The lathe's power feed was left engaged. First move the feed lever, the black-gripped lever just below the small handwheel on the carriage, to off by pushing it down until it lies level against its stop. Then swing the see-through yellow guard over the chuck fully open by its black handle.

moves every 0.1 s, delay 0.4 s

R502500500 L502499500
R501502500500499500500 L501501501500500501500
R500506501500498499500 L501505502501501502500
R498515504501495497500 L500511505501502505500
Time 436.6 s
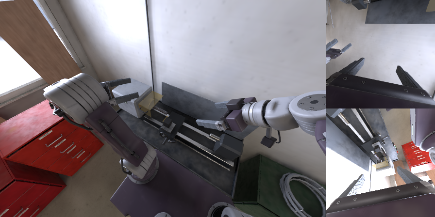C550 R545590318463573558423511437110e550540219 L466582353590507544456500590110e452544296

R497524507502492496500 L498518510502503508500
R495532510502488494500 L497525514503504511500
R493539512502486493500 L496531517503505513500
R493543512503485492500 L496534518503505515500
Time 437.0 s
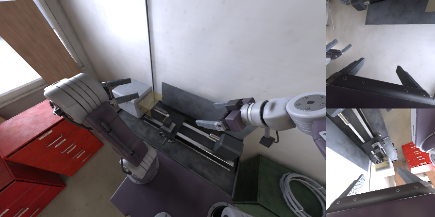C550 R545593319463574556426513434110e551540221 L466584354590509543457498590110e451545297

R493544512503484492483 L495536518503505516486
R493544511503484492500 L495535517503505516500
R493545511504484492466 L495535517504505516473
R494545511504484491500 L495535517504505516500
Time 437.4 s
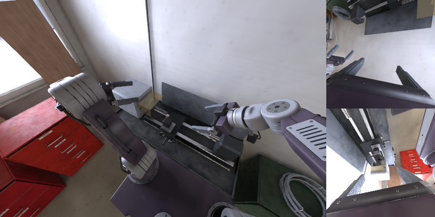C550 R542609324460576551441521422110e554539230 L464596361590523537466486593110e447548303

R493544511503484491483 L495535517504505515487
R493544512503484492500 L494534518503505515500
R493545512504485492483 L494534518503505516486
R493545511504485492500 L494535517504505516500
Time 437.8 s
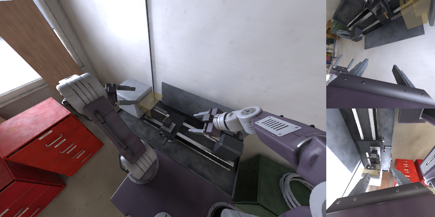C550 R538628329458579545465531412076e557541245 L461612368586541531478475594083e445552310

R493544511504484492482 L494534517504505516487
R493544511503484492500 L494534517504505516500
R494544511504484491485 L494534517504505516486
R493544511504484491500 L493534517504505516500
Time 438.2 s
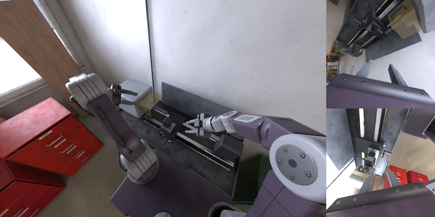C550 R535647334458582538490537408042e558547262 L459627376577557527493466594056e444557316

R493544512504484492492 L493534517504505516495
R493544512504484492500 L494534516504505515500
R494544511504485492500 L494534516504505515500
R494544511504485491500 L494534516504505516500
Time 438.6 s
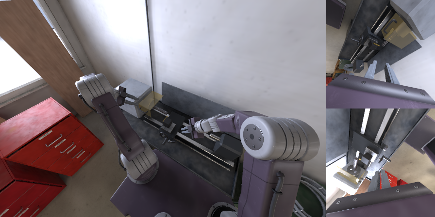C550 R531666339460586531517541410008e557558278 L456642384565572525509461592029e445561323

R494544511504484491500 L494533516504505516500
R493544511504484492500 L494533516504505516500
R494544511504484492500 L495533516504505516500
R494543511504485492500 L496533515504505515500
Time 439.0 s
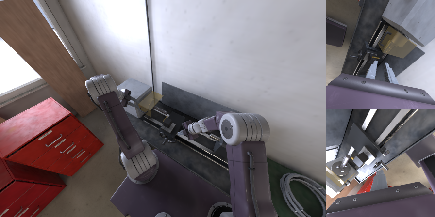C550 R529683343463589527539541417000e555568287 L454655391552582524523459588024e446564327

R495541510504486492500 L496532514504505515500
R496535508504487493500 L497527511504504513500
R497529506503489494500 L499521508503503510500
R498520503502493496500 L500515504502502508500
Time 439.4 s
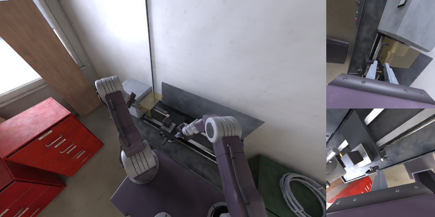C550 R526705348469593522564537433000e550589298 L451672399533591526541462583024e450571335

R498512501502496498500 L501509502501501505500
R499506500501498499500 L501504500501501503500
R500502500501499499500
L500499499
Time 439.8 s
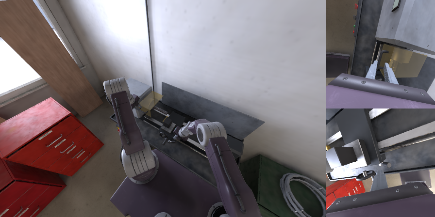C550 R524718351474594520577533446000e546602300 L451682403521594528551465579024e454575339

hold
hold
hold
hold
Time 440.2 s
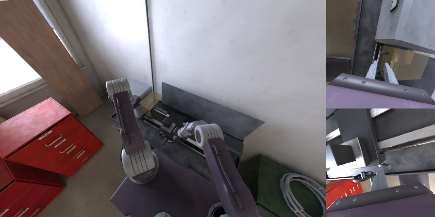C550 R524720352475595521579532448000e546604300 L451684404518594529553466578024e454576340

R501498497 L501498497
L501498496
L500498497
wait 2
R501503499
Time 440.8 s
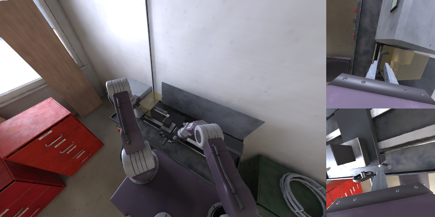C550 R524720351475595521579532448000e546604300 L451684404518594529552466578024e455576340

R501508499
R500516499
R500522499
R500524499
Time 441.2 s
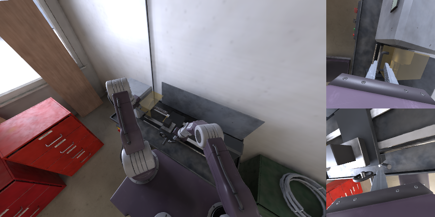C550 R524720352475595521579532448000e546604300 L451683404518594529552466578024e454575340

R501522499
R503518497
R506514496
R509514493
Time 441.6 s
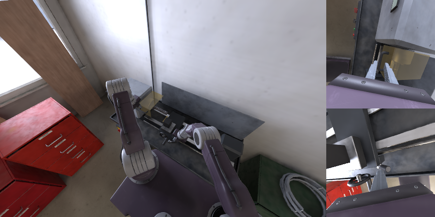C550 R524729352475595520579532447000e546613300 L451683404518594529552466578024e454575340

R511515492
R510516492
R509516492
R508516493
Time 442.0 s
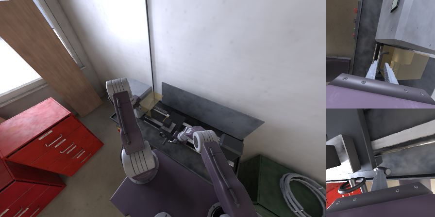C550 R527736351475595521579532448000e547619301 L451683404518594529552466578024e455575340

R507516493
R506515494
R504513496
R502508498
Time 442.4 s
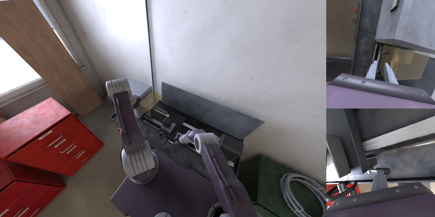C550 R530743348475594521579533448000e550625299 L451683404518594529552466578024e454575340

R501504498
hold
hold
hold
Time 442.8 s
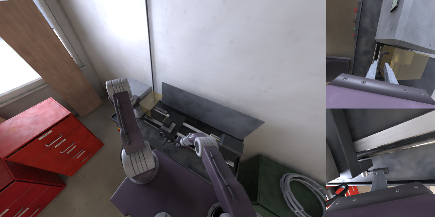C550 R532749347475595521579532448000e551631298 L451683404518594529552466578024e454575340

R503494497499500500500 L503503500
R505485494 L505508501
R507471489498501500500 L506515502
R509460482497501500540 L506520503
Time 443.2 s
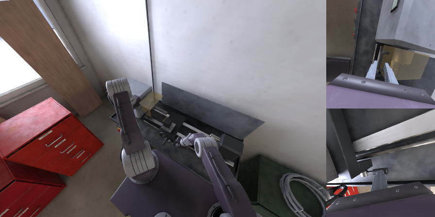C550 R532749347475595521579532448000e551631298 L451683404518594529552466578024e455575340

R509455475496501500540 L506521504
R508455471496501500540 L505519504
R506461470496501500540 L504515504
R504469472497500500540 L503512502
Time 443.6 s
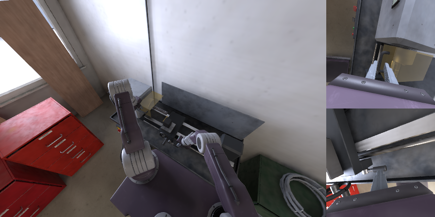C550 R534738343475595519578531446000e552617301 L453690405518594528552466578024e455580343

R502479478497500500540 L502508501
R501488485 L501504501
R500495491
hold
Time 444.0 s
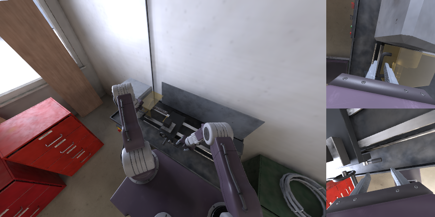C550 R537723334475596515577529444080e554601300 L454697407518594528553466578024e455585345

hold
L501498498500500500485
hold
hold
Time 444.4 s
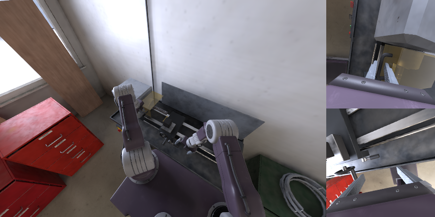C550 R537719330476596513577528443110e554593299 L455699408518594529552466578024e455588346

hold
hold
L501494500501500500497
L501489499
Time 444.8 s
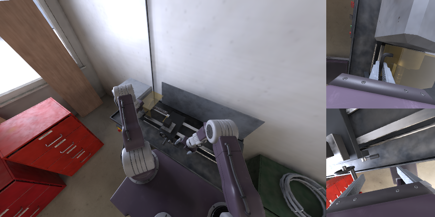C550 R537719330475596513577528443110e554593299 L455699407518594528552466578011e456588346

L501478499502500499500
L501468500503500498500
L502458502504500498500
R501499498 L504452504505500498500
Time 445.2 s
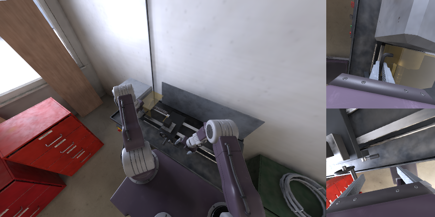C550 R537719329475596513577528443110e555594299 L455698407518594528552467578012e456586345

L506448508505500498500
L509448512506500497500
L511448516508499497500
L514450520508499497500
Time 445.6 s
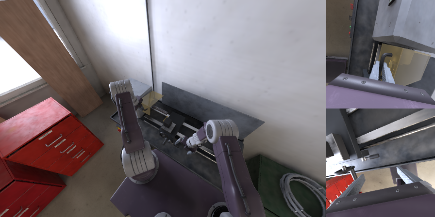C550 R538719330476596513577528443110e555593299 L455685407520593531552463577012e456579343

L516452524509499496500
L518454527509499496506
L520457531510499496500
L522459534510499496500
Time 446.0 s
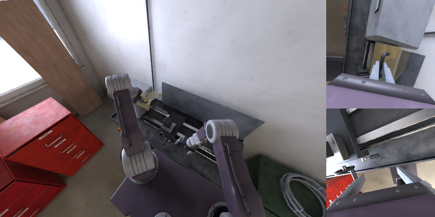C550 R538719330476596513577528443110e555593300 L458665412523590538550456575012e459568337

L524463537511498495500
L525467538511498496500
L526471540512498495500
L526475539512498495500
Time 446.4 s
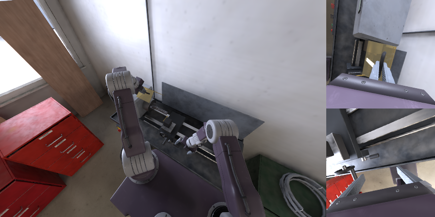C550 R537719330476596513577528443110e555594300 L465644424527583549546444569011e462563334

L523481534511498496500
L518486527509498496500
L513490520506499497500
L510493514505499498500
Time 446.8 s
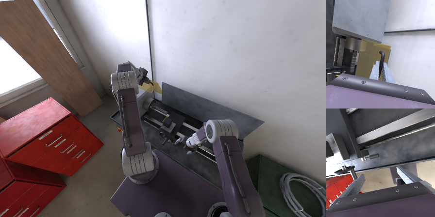C550 R537719330476596513577528443110e554594300 L475632439531573561541432561012e466565337

L507495509
L504497505
L503497504502500499500
L503497504
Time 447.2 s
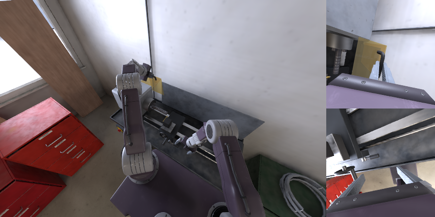C550 R537719330475596513577528443110e554594299 L480628446532567567537426556012e467568339

hold
hold
hold
hold
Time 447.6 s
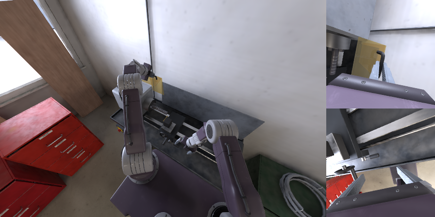C550 R537719330476596513577528443110e555593300 L481628448533565568536424554012e468569340

R502501501
R502501502
hold
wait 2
L502498502501500500510
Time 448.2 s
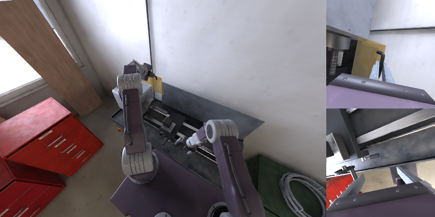C550 R537719330476596513577528443110e555594300 L481628448533565568536424554012e468569340

L501499500500500500513
L500499499
L499499497
L498494493
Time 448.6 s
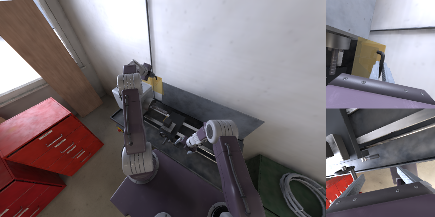C550 R537719331476596513577528443110e555594300 L481628448533565568536424554013e468569340

R500499497 L496490488
L492484481
L489480475500500501522
L486475467
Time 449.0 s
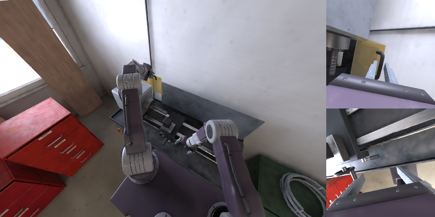C550 R537719330475596513577528443110e554594299 L480627447533565568536424555025e467568338

L483472461499500500540
R500499498 L480472457499500500538
L478474457499501500540
L480479461499501500525
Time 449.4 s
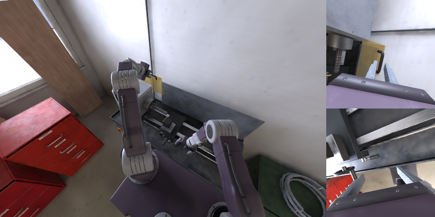C550 R537719330475596513577528443110e554594299 L476620438532565569537424554047e466559330

L484485467
L489491477
L493494485
hold
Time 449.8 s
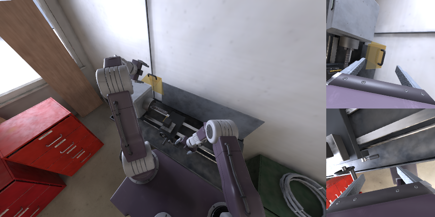C550 R537719330475596513577528443110e554594299 L467609422533565569536424554110e464549316

hold
L500499498
hold
hold
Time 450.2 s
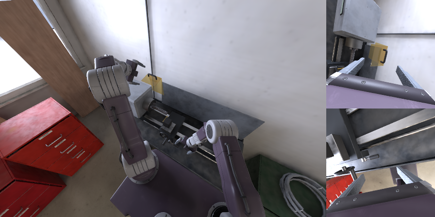C550 R537719330475596513577528443110e554594299 L463606415533565568537425555110e464546311

hold
hold
hold
hold
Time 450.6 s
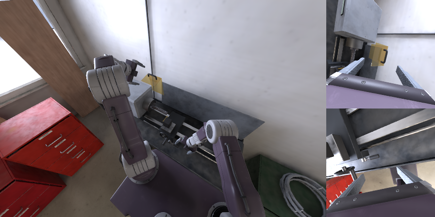C550 R537719330475596513577528443110e554594299 L463606415533566568537425555110e464546311

hold
hold
hold
hold
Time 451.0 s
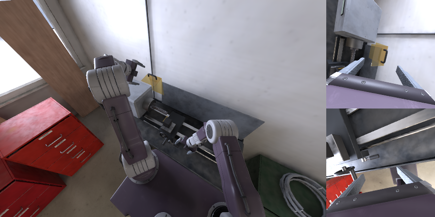C550 R537719330475596513577528443110e554594299 L463606415533566568537425555110e464546311

done
